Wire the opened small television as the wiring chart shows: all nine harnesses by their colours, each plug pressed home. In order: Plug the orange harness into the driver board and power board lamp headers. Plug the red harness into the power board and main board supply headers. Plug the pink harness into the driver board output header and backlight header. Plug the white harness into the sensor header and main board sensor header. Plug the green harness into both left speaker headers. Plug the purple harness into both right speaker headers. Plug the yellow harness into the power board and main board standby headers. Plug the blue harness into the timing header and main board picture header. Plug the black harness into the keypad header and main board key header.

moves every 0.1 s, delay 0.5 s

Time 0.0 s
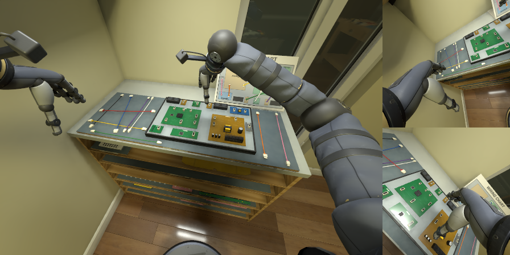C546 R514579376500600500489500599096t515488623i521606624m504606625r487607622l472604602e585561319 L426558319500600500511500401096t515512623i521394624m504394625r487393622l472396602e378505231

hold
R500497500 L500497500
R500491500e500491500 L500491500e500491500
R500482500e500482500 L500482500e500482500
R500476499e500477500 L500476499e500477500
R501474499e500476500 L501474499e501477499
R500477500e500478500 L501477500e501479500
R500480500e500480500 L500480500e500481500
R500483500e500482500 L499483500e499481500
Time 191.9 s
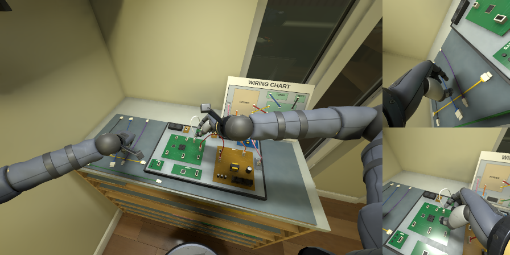C546 R506610349444582513521500598014t515526625i515568625m506543574r490540566l479539559e606556307 L421640351458590513477503403012t515472625i515434625m506456574r490460566l478461559e377580268

R499529489 L458506486503499515500
R500525491 L464506487502499513500
R500517494500501501500 L475503491501500509500
R500509496 L485502495501500506500
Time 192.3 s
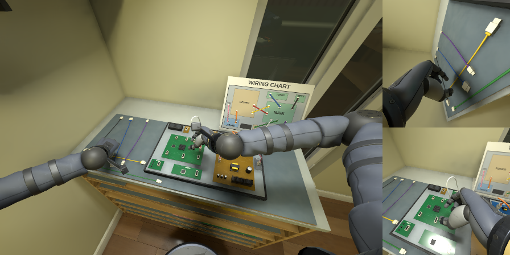C546 R502623341443581513522500597014t515526625i515568625m506543574r490540566l479539559e602565309 L397643344436575516476501403012t515472625i515434625m506456574r490460566l478461559e371578258

R501503499500500500500 L493501497
hold
R500500500
hold
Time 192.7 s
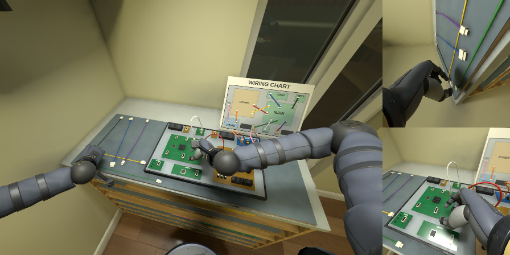C546 R502632337443581514524500597014t515526625i515568625m506543574r490540566l479539559e601572309 L383644339424563518476500403012t515472625i515434625m506456574r490460566l478461559e369577251

hold
hold
hold
L501500501
hold
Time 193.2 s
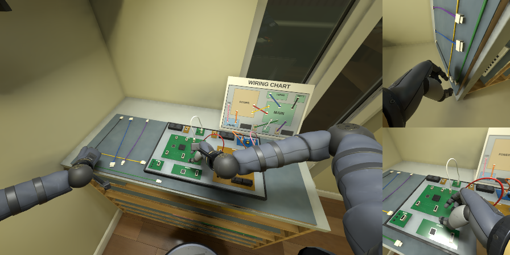C546 R502632337443581514524500597014t515526625i515568625m506543574r490540566l479539559e601573309 L382645338423562518477500403012t515472625i515434625m506456574r490460566l478461559e368577250

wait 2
L499508500500502500500e500499501
L499515499500503500500
L499516499
L500513499500501500500t500495500i500503500
L500508500i500504500
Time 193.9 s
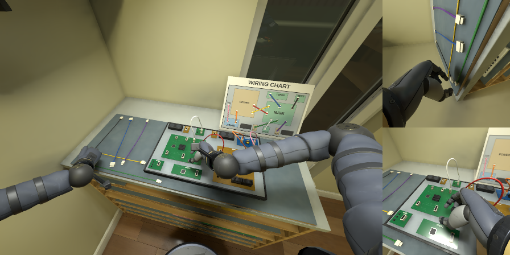C546 R502632337443581514524500597014t515526625i515568625m506543574r490540566l479539559e601573309 L382645339423562518476500403012t515472625i515434625m506456574r490460566l478461559e368577251

L500504500t500495500i500504500
Lt500495500i501505500
Lt500495500
Lt500495500i501506500
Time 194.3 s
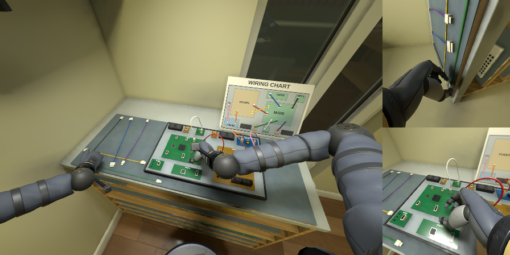C546 R502633337443581514524500597014t515526625i515568625m506543574r490540566l479539559e601573309 L382651339424561521474500404009t515470625i515435625m506456574r490460566l478461559e369578251

Lt500500499i501507499
Li501508499
Li501509499
L500502498499500499500i501509499
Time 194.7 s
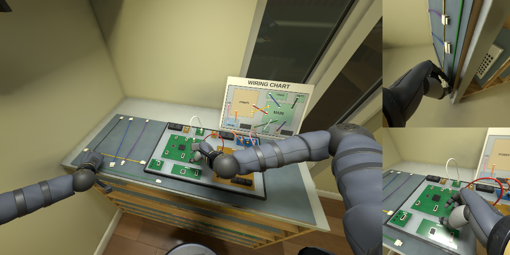C546 R502633337443581514524500597014t515526625i515568625m506543574r490540566l479539559e600573309 L382651339424561521473500404004t515466625i515437626m506456574r490460566l478461559e369579252

L503500498499500498500i501510499
L507496498498499496500t501496499i502510497
R500500500 L512490498498499494500t501487496i502515494m500500498r500500498l501499498
L517483499498500493500t502481494i503516493m500500497r500500497
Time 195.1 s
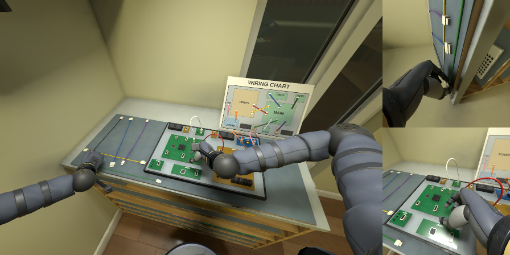C546 R502633337443581514524500597014t515526625i515568625m506543574r490540566l479539559e600573309 L382651339424561522473501404003t515466624i515439627m506456574r490460566l478461559e369579251

L521480499497500491500t501486496i502510496m500500497r500500497l501500497
L525476499497500489500t501489497i501508497m500500497r500500497l500500498
L528473499497500487500t501490497m500500497r500500497l500500498
L533469498496499485500m500500497r500500497l500500498
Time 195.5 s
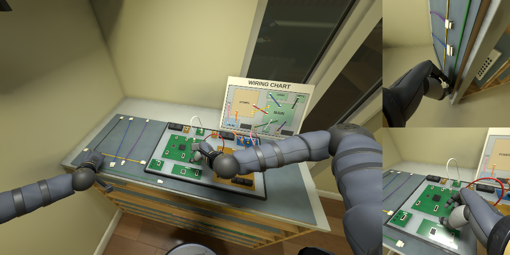C546 R502633337443581514524500597014t515526625i515568625m506543574r490540566l479539559e601573309 L386649338427566520474500403002t515468624i516444626m506456573r490460565l479461559e369578251

L536465498495499483500i502510497m500500497r500500497l501499498e499487506
L539463498495499482500t502490497i502511497m500500497r500499497l501499498e499486508
L540462498495499482500t502488497i502513496m500500497l500499498e500489509
L540463498495500482500t502490497i502511496m500500497r500499498l500500498e502491511
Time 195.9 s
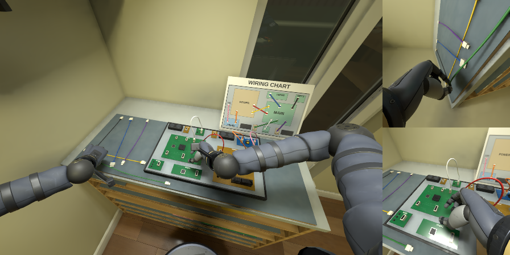C546 R502633337443581514524500597014t515526625i515568625m506543574r490540566l479539559e601573309 L398638338441579516474501403001t515466624i516443626m506456569r490460561l479460555e368574251

L538462497496500483500t502488496i502513495l500499498e502490511
L536461496496500484500t502486495i502514495m500499498r500499499l500499499
L534459495496499485500t501490497i501509497r500499499
L531458493496499487500
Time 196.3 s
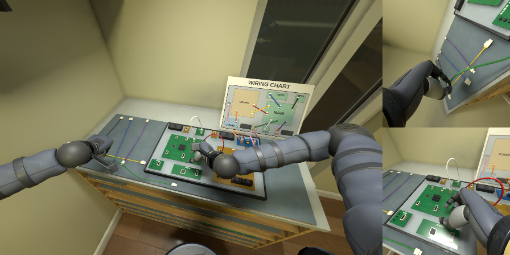C546 R502633337443581514524500597014t515526625i515568625m506543574r490540566l479539559e601573309 L414624337461591510475500403001t515466624i516443626m506456566r490459558l479459553e367569254

L528457492497500490500r499499499
L524455491498500492500t502489497i502512496
L522454489498500493500t501491498i501510497
L519453488t502489497i502512496
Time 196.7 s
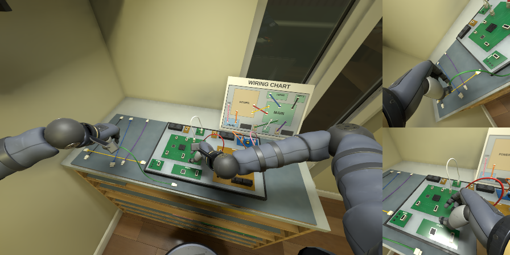C546 R502633337443581514524500597014t515526625i515568625m506543574r490540566l479539559e601573309 L432605334486599504476501403002t515466624i516443626m506455563r490458556l478458551e368565259

L517453489499500497500t501487496i502513496e507479516
L516455493t502485495i503515495
L514459498t501487495i502513495
L514467504t501491497i501510497
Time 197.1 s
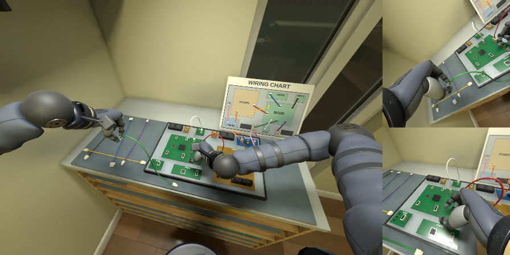C546 R502633337443581514524500597014t515526625i515568625m506543574r490540566l479539559e601573309 L442588330497600501476501403002t515466624i516443626m506455563r490457556l478458551e370560265

L514473508
L514480511
L513486512
L510492514
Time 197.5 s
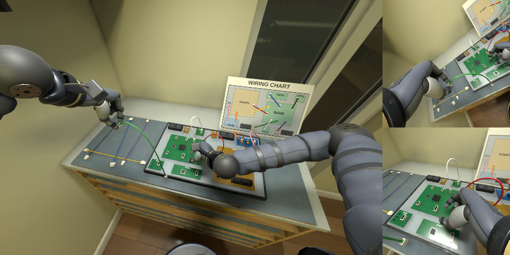C546 R502633337443581514524500597014t515526625i515568625m506543574r490540566l479539559e601573309 L450567327500600501476501403002t515466624i516443626m506455563r490457556l478458551e375551273

R500500499 L509496515
L508500515
R500499499 L507503513
R500499499 L504504509500500499500
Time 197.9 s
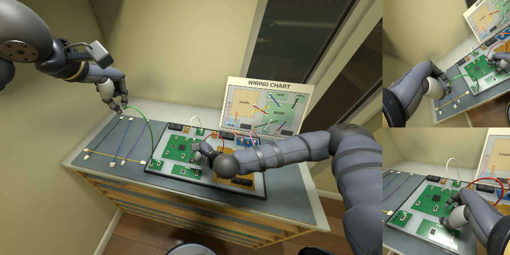C546 R502633337443581514524500597014t515526625i515568625m506543574r490540566l479539559e601573309 L455559332500600500476500403002t515466624i516443627m506455563r490457556l478458551e381546281

L503503505
R500500499
hold
hold
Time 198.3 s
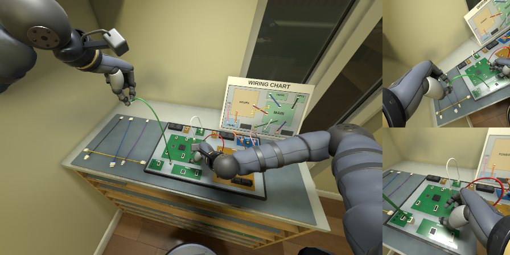C546 R502633337443581514524500597014t515526625i515568625m506543574r490540566l479539559e601573308 L458559338500600500476500403002t515466624i516443627m506455563r490457556l478458551e385546286

hold
hold
hold
hold
